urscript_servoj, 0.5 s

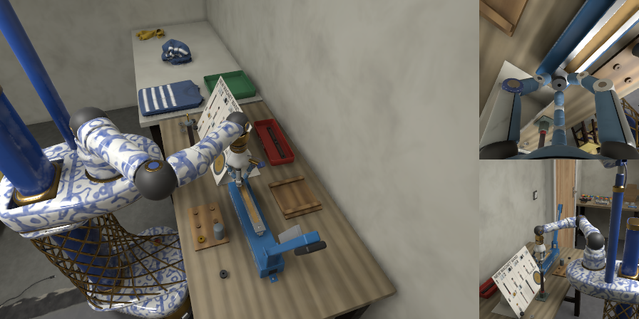R joints 66 88 84 110 -90 84 -146, 488 -99 868, 0 0 -100, -99 -16 0, 31, tips 0 -23 146, 20 12 146, -20 12 146. Torso joints 585. Base. Camera 294 -781 1642, 20 70 -69, 95 -30 -2
servoj([1.1573, 1.5385, 1.4728, 1.9210, -1.5793, 1.4667, -2.5433])
rq_move(200)
set_thumb([0.000, -0.023, 0.146])
set_index([0.020, 0.012, 0.146])
set_middle([-0.020, 0.012, 0.146])
set_torso([0.585])
set_base([0.000, 0.000, 0.0000])

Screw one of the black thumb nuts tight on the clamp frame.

servoj([1.1575, 1.5369, 1.4679, 1.9203, -1.5797, 1.4614, -2.9024])
set_index([0.020, 0.011, 0.146])
set_base([0.000, 0.000, -0.0001])
